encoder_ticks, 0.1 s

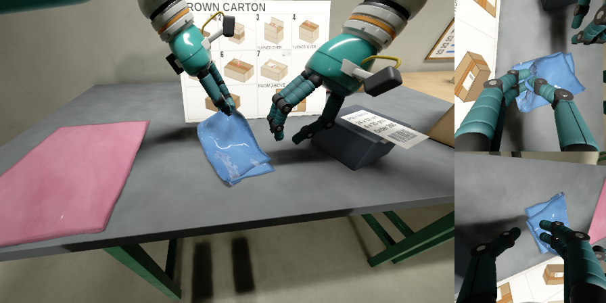R joints 71 69 -70 113 94 -58 -35, 418 -152 74, 1 40 -91, 0 91 40, 30, tips 0 -24 146, 12 23 147, -12 23 147. L joints 73 29 -53 81 81 -73 57, 508 -47 87, 0 -49 -87, -100 0 0, 0, tips 0 4 146, 12 -8 147, -12 -7 147. Torso joints 474. Base. Head -7 40. Camera 192 -11 235, 76 -9 -65, -12 -99 0
2856,2833,1251,3331,3122,1383,1648,30,0,-24,146,12,23,147,-12,23,147,2875,2383,1443,2966,2970,1218,2698,0,0,4,146,12,-8,147,-12,-7,147,474,0,0,2048,1967,2507

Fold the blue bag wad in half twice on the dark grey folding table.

2858,2811,1252,3295,3141,1367,1588,30,0,-24,146,12,23,147,-12,23,147,2857,2412,1449,3011,2971,1213,2711,0,0,-24,128,12,14,136,-12,15,135,474,0,0,2048,1969,2506
